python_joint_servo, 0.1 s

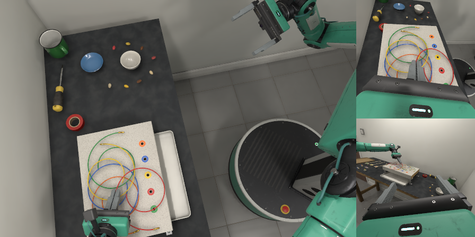R joints 28 23 -21 135 -115 57 -26, 486 -20 1074, 40 91 -7, 87 -36 34, 110. L joints 20 78 -12 80 -56 76 -69, 565 575 947, 40 -65 -64, -85 -52 0, 1. Torso joints 560. Camera 391 508 1746, 17 -27 -95, -84 -54 0
right.servo_j([0.494, 0.401, -0.368, 2.356, -2.015, 1.002, -0.452])
right.gripper.move(0.110)
left.servo_j([0.352, 1.368, -0.209, 1.393, -0.982, 1.334, -1.211])
left.gripper.move(0.001)
torso.move(0.560)

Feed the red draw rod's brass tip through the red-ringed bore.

left.servo_j([0.344, 1.375, -0.204, 1.399, -0.976, 1.330, -1.210])
left.gripper.move(0.000)
